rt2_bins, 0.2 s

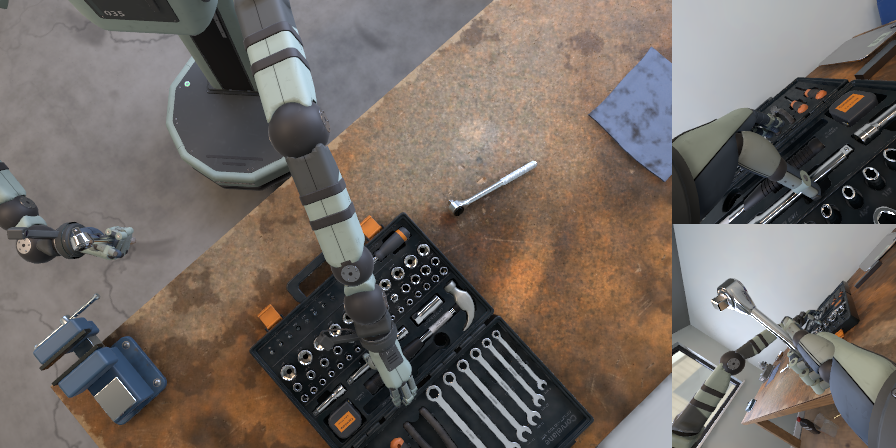R 489 19 172, -68 66 32, 68 73 -5, 0, tips 54 81 66, 19 36 48, 4 36 44, -10 35 41. L 751 474 54, 39 -2 -92, -72 -63 -29, 81, tips 13 12 103, 18 -88 105, 4 -89 105, -10 -90 103. Camera 568 378 984, -11 -1 -99, -6 100 0

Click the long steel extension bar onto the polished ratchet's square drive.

0 128 128 128 128 128 128 255 128 128 128 128 128 128 128 128 128 128 128 128 128 128 133 128 128 128 3 128 127 128 128 128 128 128 128 128 128 128 128
